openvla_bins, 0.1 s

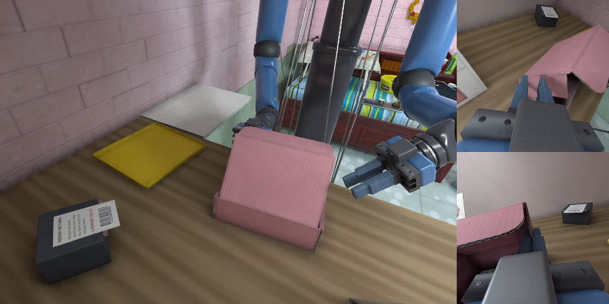R 20 4 623, -44 47 -77, -90 -25 37, 6. L 245 66 505, -87 47 16, -18 -59 79, 20. Base. Camera 1300, 5 -81 -58

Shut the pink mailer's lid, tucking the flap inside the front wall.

128 128 128 128 128 128 0 125 130 124 128 138 138 55 128 128 128
